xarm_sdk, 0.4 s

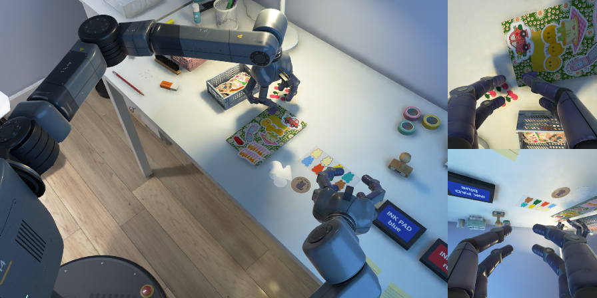R 779 226 140, 27 81 -51, -95 32 0, 38, tips 22 -28 176, 22 29 176, -22 28 176, -22 -28 176. L 610 597 32, 5 7 -100, -84 -54 -8, 31, tips 22 10 176, 22 -41 176, -22 -43 171, -22 43 171. Camera 598 -279 934, -11 60 -79, 99 7 -8
right.set_servo_cartesian([779.4, 226.0, 139.9, 179.9, 59.1, -108.8])
right.set_gripper_position(216)
right.move_thumb(21.9, -28.4, 176.0)
right.move_index(22.1, 29.2, 176.3)
right.move_middle(-22.1, 28.3, 175.8)
right.move_ring(-22.1, -28.5, 175.7)
left.set_servo_cartesian([610.3, 597.1, 31.9, -175.5, 2.1, -57.0])
left.set_gripper_position(176)
left.move_thumb(22.4, 9.8, 175.5)
left.move_index(22.1, -40.7, 176.0)
left.move_middle(-22.1, -43.0, 171.4)
left.move_ring(-22.1, 43.1, 171.2)

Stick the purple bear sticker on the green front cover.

right.set_servo_cartesian([779.3, 226.1, 140.0, 179.9, 59.2, -108.8])
right.set_gripper_position(215)
right.move_thumb(21.8, -28.4, 176.1)
right.move_index(22.1, 29.4, 176.3)
right.move_middle(-22.1, 28.8, 176.1)
right.move_ring(-22.1, -28.5, 176.1)
left.set_servo_cartesian([610.0, 596.9, 23.4, -175.4, 2.1, -57.0])
left.set_gripper_position(179)
left.move_index(22.1, -40.9, 176.0)
left.move_middle(-22.1, -42.9, 171.5)
left.move_ring(-22.1, 43.0, 171.3)
